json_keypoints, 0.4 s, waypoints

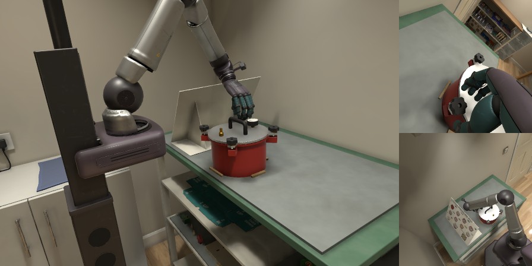R 513 13 172, 0 0 -100, 5 -100 0, 55, tips 11 11 123, 24 81 125, 5 81 125, -13 75 122, -29 77 110. Base. Camera -138 -818 471, 45 83 -33, 86 -50 -8
{"arm": {"points": [513.1, 13.6, 292.4, 511.3, 50.8, 172.3, 515.1, -24.2, 172.5], "thumb": [10.9, 11.1, 123.4], "index": [23.7, 81.2, 125.3], "middle": [4.6, 81.1, 125.0], "ring": [-12.6, 75.5, 121.8], "little": [-29.2, 76.7, 110.2]}, "base": [0.0, 0.0, 0.000]}

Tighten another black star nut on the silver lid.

{"arm": {"points": [450.1, 38.6, 381.2, 438.3, 75.5, 261.2, 462.4, 1.6, 261.3], "thumb": [14.4, 10.3, 123.7], "index": [21.2, 83.5, 125.2], "middle": [4.1, 83.7, 125.1], "ring": [-12.6, 84.2, 121.7], "little": [-27.3, 85.5, 109.3]}, "base": [0.2, -0.1, 0.000]}
